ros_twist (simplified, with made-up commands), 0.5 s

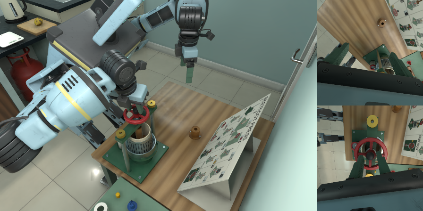R 377 -223 1063, -2 27 -96, 100 10 0, 32. L 468 20 1082, -1 0 -100, 52 -85 0, 102. Base. Camera 684 -655 1578, -32 64 -69, 90 43 -3

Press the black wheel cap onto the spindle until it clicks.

right_twist: {linear: {x: 0.000, y: 0.010, z: 0.025}, angular: {x: -0.49, y: -0.05, z: 0.00}}
right_gripper: {position: 0.032}
left_twist: {linear: {x: 0.000, y: 0.000, z: 0.000}, angular: {x: 0.00, y: 0.00, z: 0.00}}
left_gripper: {position: 0.102}
cmd_vel: {linear: {x: 0.000, y: 0.000}, angular: {z: 0.000}}
